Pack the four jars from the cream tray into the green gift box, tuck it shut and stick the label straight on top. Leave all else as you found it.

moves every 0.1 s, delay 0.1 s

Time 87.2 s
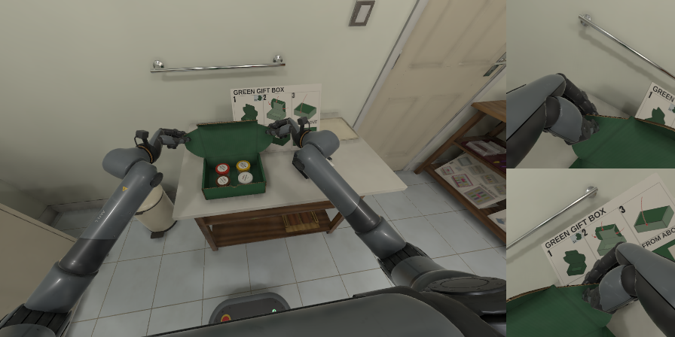C548 R512596382414539533536500593000t516540622i524553624m506555624r487540560e584614270 L436597372573539556561500421000t516460622i524447624m506444624r487459560e399611242 E492548

R497501491499512499500 L506500492500487501500
R495501491499512499500 L508500492499488500500
R494501490499512499500t505525488r500501499 L509499493499488500500m500515492r500499499
R492501490499512499500 L510499494499488501500e525512500
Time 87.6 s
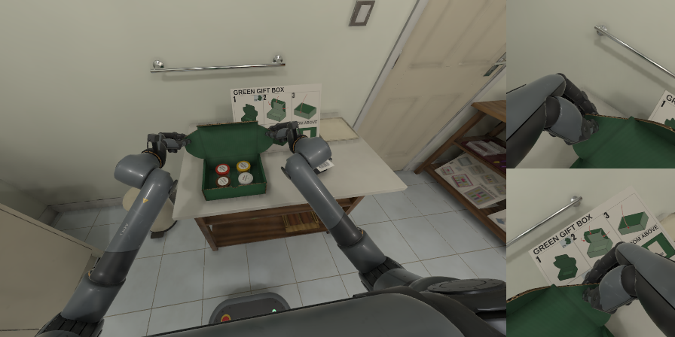C548 R511596379423541548553500585000t516540622i524553624m506556625r487542557e573621264 L438597368560541569575500434000t516459622i524447624m506444624r487458557e411619240 E492548

R491502491499512499500 L512499494499488501500e524510502
R490502492499512499500 L513499495499488500500e526509503
R490502492499511500500 L513500496499489500500e524507503
R492502495499506500500 L509500498500494500500
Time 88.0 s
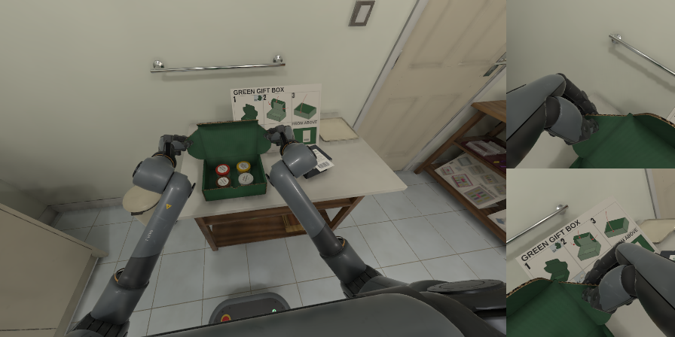C548 R509596376433542562568500573000t517540622i524553624m506554624r487542557e562624261 L441597366546542578586500449000t516459622i524446624m506445624r486458557e422623240 E492548

L506500500500498500500
hold
hold
R492502495499502499500t503523490i499488495m500488494r500501499e505499504 L509501497499499501500t505478490i499512495m500513493r500499499
